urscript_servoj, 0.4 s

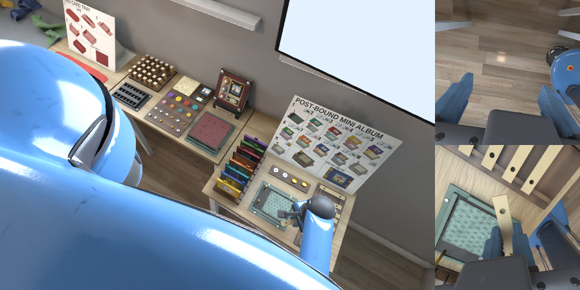R joints -14 -12 105 0 -93 61, 352 -150 89, 0 -1 -100, -73 -68 1, 17. L joints 70 27 76 0 -103 -70, 258 698 200, 0 0 -100, 0 -100 0, 94. Torso joints 831. Base. Camera 85 35 938, 40 25 -88, 54 -84 0
servoj([-0.2412, -0.2081, 1.8337, -0.0047, -1.6308, 1.0648]) # right
rq_move(209) # right
servoj([1.2174, 0.4669, 1.3326, -0.0004, -1.7996, -1.2174]) # left
rq_move(0) # left
set_torso([0.831])
set_base([0.000, 0.000, 0.0000])

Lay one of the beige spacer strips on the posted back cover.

servoj([-0.3592, -0.1417, 1.7811, -0.0006, -1.6389, 0.8846]) # right
rq_move(255) # right
set_base([0.000, 0.000, 0.0001])
